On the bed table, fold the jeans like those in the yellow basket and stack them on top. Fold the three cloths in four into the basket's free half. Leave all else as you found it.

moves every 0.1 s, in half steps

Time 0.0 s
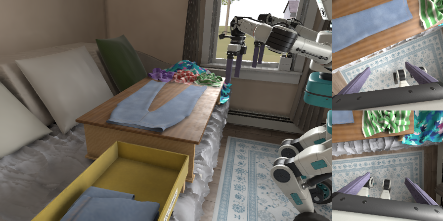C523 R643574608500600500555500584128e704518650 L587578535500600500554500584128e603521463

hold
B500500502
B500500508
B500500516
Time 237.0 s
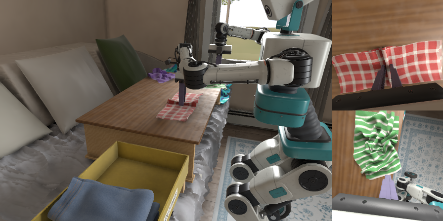C523 R581587597500600500595500469000e651532621 L523607522500600500531500595017e529551448

hold
hold
L500508498498500500494
hold
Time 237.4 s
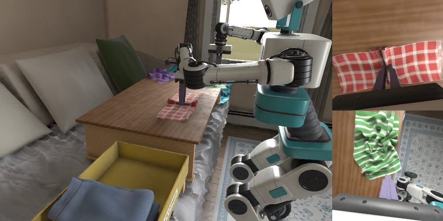C523 R581587597500600500595500469000e651532621 L523607522500600500531500595012e529551448

hold
hold
L500506498500500500496
hold
hold
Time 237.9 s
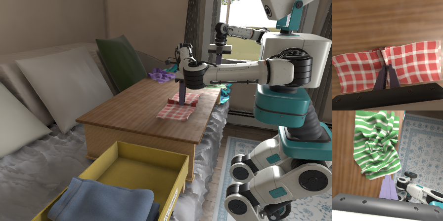C523 R581587597500600500595500469000e651532621 L523607522499600501531500595010e529551448

hold
L498508498498500498495
hold
hold
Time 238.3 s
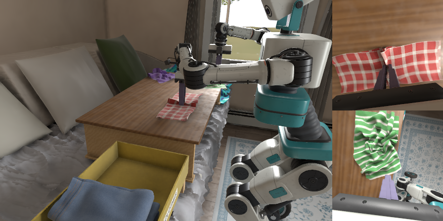C523 R581587597500600500595500469000e651532621 L523607522500600500531499595009e529551448

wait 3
L500498498
L500486498498500502500
L498476498
L500470498
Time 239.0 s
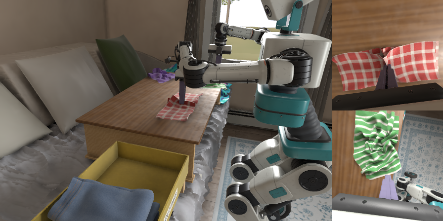C523 R581587597500600500595500469000e651533621 L523605522500600500531500595003e529550448

L500464498
L500460500
L500454500e498462500
L498450498500498500500e496448499
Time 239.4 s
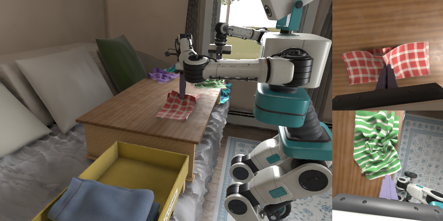C523 R581587597500600500595500469000e651532621 L523596522500600500531500595003e528544449

L498444498500496500500e499438494
L498440498e502442500
L499432496498498500500e506446501
L499428496498498500500e509440504
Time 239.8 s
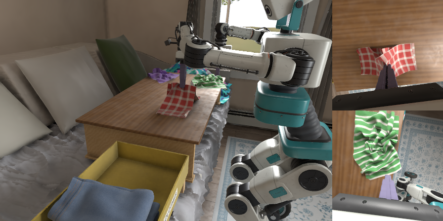C523 R581587597500600500595500469000e651532621 L523582521500600499529501596003e529531448

L498420498500496500500e513430496
L501416496e517428497
L499410496500498500500e524422500
L499412496500498500500e528426503
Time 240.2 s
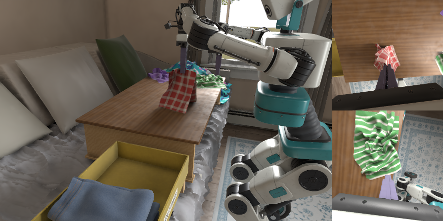C523 R581587597500600500595500469000e651532621 L523564520500600499527501596003e533515448

L498444498e518458503
Le506486501
L500502500
hold
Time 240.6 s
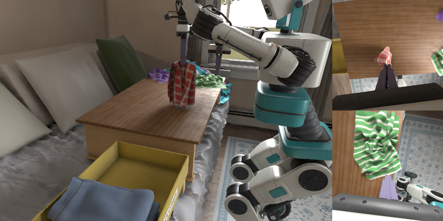C523 R581587597500600500595500469000e651532621 L522556520500600499526501596003e535509449

L500500500
hold
hold
hold
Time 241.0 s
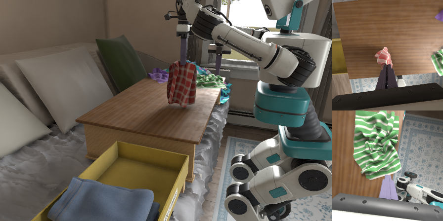C523 R581587597500600500595500469000e651532621 L522556520500600499526501597003e535509449

hold
hold
hold
hold
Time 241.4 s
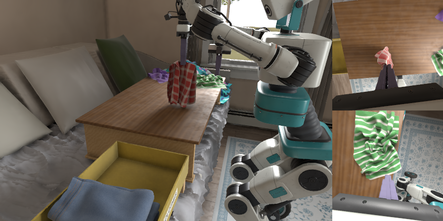C523 R581587597500600500595500469000e651532621 L522556520500600499526501596003e535509449

hold
hold
hold
hold
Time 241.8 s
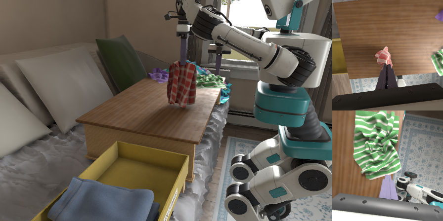C523 R581587597500600500595500469000e651532621 L522556520500600499526501596003e535509449

hold
hold
hold
hold
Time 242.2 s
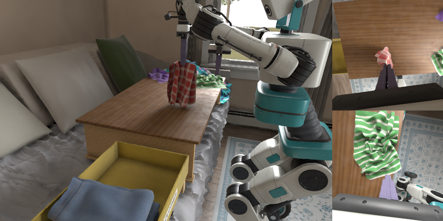C523 R581587597500600500595500469000e651532621 L522556520500600499526501596003e535509449

hold
hold
hold
hold
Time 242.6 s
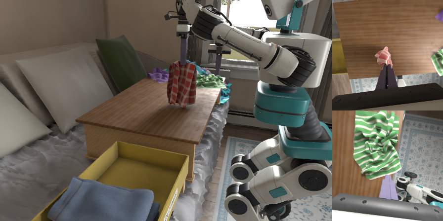C523 R581587597500600500595500469000e651532621 L522556520500600499526501596003e535509449

hold
hold
hold
hold
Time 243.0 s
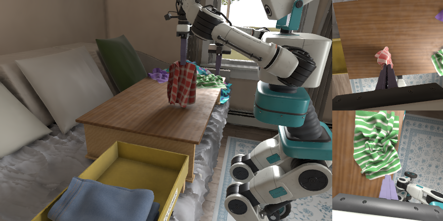C523 R581587597500600500595500469000e651532621 L522556520500600499526501596003e535509449

hold
L488498479500488500500
L473496460500478500500
L466496451500474500500
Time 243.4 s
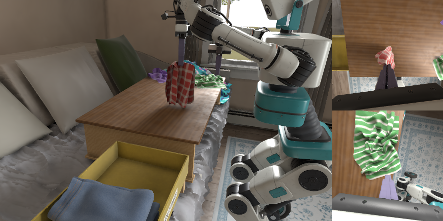C523 R581587597500600500595500469000e651532621 L519556514500600500516500599003e534509445

L468496451500474500500
L468496451500474500500
L468496451500474500500
L468498451500474500500
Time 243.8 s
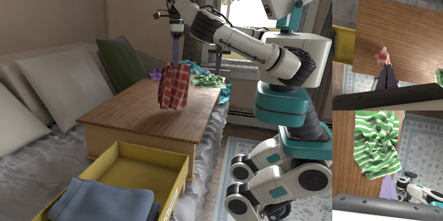C523 R581587597500600500595500469000e651532621 L512555503500600500496500600003e533510436

L468498451500474500500e503488462
L468498451498476500500e512478459
L468496451500476500500e507486465
L466496451500474500500
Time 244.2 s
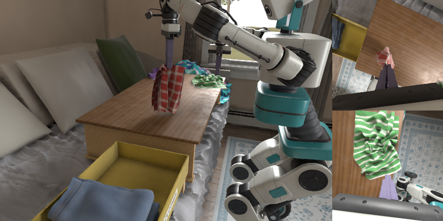C523 R581587597500600500595500469000e651532621 L505555492500600500476500597003e534507427

L467498449500474500500
L467500447500474500500
L467500447500474500500
L467500447500476500500
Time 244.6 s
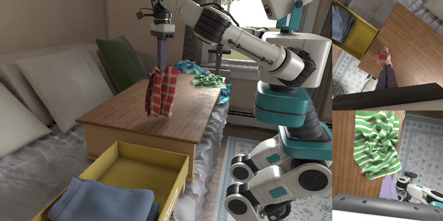C523 R581587597500600500595500469000e651532621 L497554481500600500457500590003e534509420

L467500447500476500500
L466500445500476502500e508498469
L462500440500476502500
L461498436502476502500
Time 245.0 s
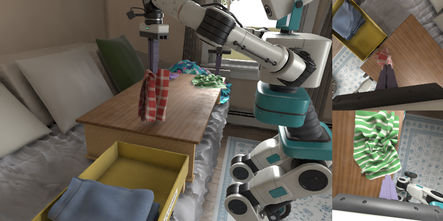C523 R581587597500600500595500469000e651532621 L489554468499600501441499581003e535509413

L458500431502476502500
L456502429502476502500
L457502427501476504500
L457502427501476504500
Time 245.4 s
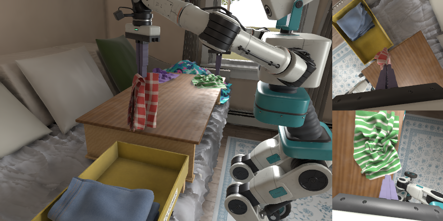C523 R581587597500600500595500469000e651532621 L480555452497600502427496569003e536512406

L455502426500476502500e507504483
L456504429500478502500e504500489
L460502433501478504500e502502488
L463502438501476504500e501504492
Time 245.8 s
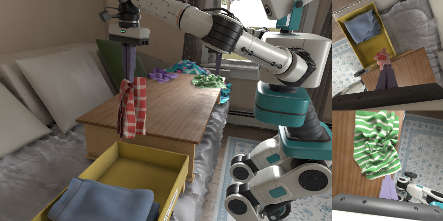C523 R581587597500600500595500469000e651532621 L470555436495600503416494555003e537513402

L466504443502476502500e500504498
L469504449502476502500e498502502
L473504458501476504500
L479504470499476504500
